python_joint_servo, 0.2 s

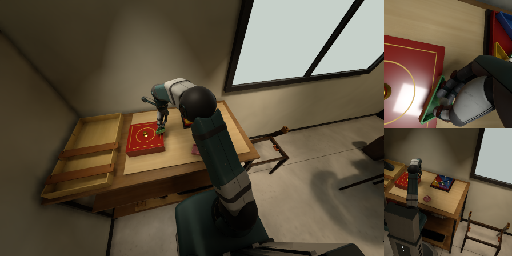R joints -20 37 82 57 55, 585 230 140, -44 37 -82, 69 -45 -57, 11, tips 15 31 125, 24 57 125, 6 57 125. Torso joints 581. Base. Camera 17 156 731, 64 -14 -75, -22 -98 0
arm.servo_j([-0.349, 0.648, 1.425, 1.003, 0.964])
arm.gripper.move(0.011)
arm.move_thumb(0.015, 0.031, 0.125)
arm.move_index(0.024, 0.057, 0.125)
arm.move_middle(0.006, 0.057, 0.125)
torso.move(0.581)
base.move(0.000, 0.000, 0.000)

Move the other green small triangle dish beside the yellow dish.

arm.servo_j([-0.279, 0.739, 1.266, 1.046, 0.666])
arm.gripper.move(0.009)
arm.move_thumb(0.015, 0.032, 0.124)
arm.move_index(0.024, 0.056, 0.125)
arm.move_middle(0.006, 0.056, 0.125)
